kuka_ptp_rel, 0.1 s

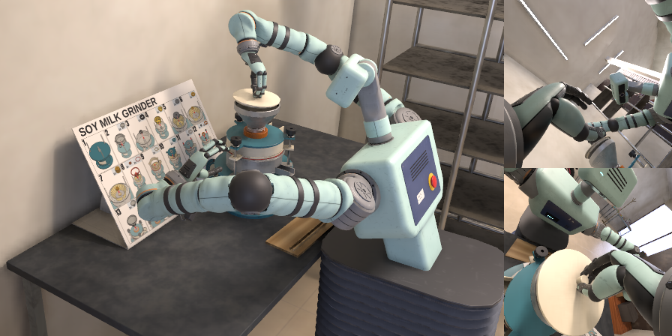R joints 142 37 -86 48 -76 140 36, 532 -9 371, 2 7 -100, -84 55 3, 9, tips 14 31 103, 19 54 105, 5 50 104. L joints -32 122 30 89 -14 149 -1, 429 318 318, -23 -96 -16, 18 11 -98, 47, tips 13 -9 104, 18 -68 105, 4 -69 105. Torso joints 74. Base. Camera -294 1413 978, 44 -77 -46, -85 -52 5

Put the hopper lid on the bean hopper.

R: PTP_REL {A1 -0.22, A2 0.41, A3 0.28, A4 0.78, A5 0.26, A6 -0.62, A7 0.64}
R: GRIP(0.0)
L: GRIP(47.0)
